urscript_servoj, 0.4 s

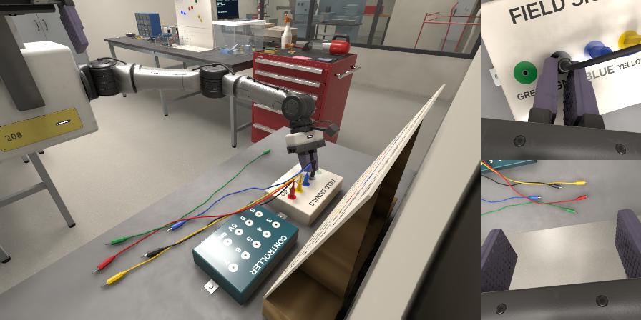R joints 123 14 -81 81 -83 102 -111, 522 -11 430, 42 0 -91, 0 -100 0, 94. L joints 87 48 -90 50 103 -59 -26, 723 468 73, 46 -21 -86, -42 -91 0, 10. Torso joints 255. Camera 961 -95 481, -56 62 -55, 75 67 0
servoj([2.1537, 0.2446, -1.4163, 1.4204, -1.4556, 1.7807, -1.9428]) # right
rq_move(0) # right
servoj([1.5226, 0.8296, -1.5780, 0.8787, 1.7950, -1.0273, -0.4536]) # left
rq_move(227) # left
set_torso([0.255])

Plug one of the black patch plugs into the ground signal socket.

servoj([2.1538, 0.2450, -1.4151, 1.4240, -1.4535, 1.7811, -1.9392]) # right
servoj([1.5491, 0.7668, -1.6112, 0.7869, 1.7615, -1.1553, -0.4493]) # left
rq_move(254) # left
